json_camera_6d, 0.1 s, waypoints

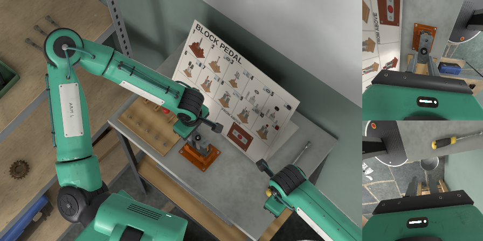R 276 237 1684, 5 40 91, 65 -71 27, 29. L 36 38 1856, 7 40 91, -66 71 -26, 28. Base. Camera 1857, -7 -40 -91
{"right": {"position": [0.276, 0.237, 1.684], "rotation": [-0.754, -0.583, 0.301, 0.654, -0.706, 0.271], "gripper": 0.029}, "left": {"position": [0.036, 0.038, 1.856], "rotation": [0.751, 0.583, -0.310, -0.657, 0.708, -0.259], "gripper": 0.028}, "base": [0.000, 0.000, 0.000]}

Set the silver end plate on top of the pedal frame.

{"right": {"position": [0.276, 0.237, 1.684], "rotation": [-0.755, -0.583, 0.301, 0.654, -0.706, 0.272], "gripper": 0.029}, "left": {"position": [0.036, 0.039, 1.861], "rotation": [0.745, 0.589, -0.312, -0.663, 0.704, -0.255], "gripper": 0.000}, "base": [0.000, 0.000, 0.000]}
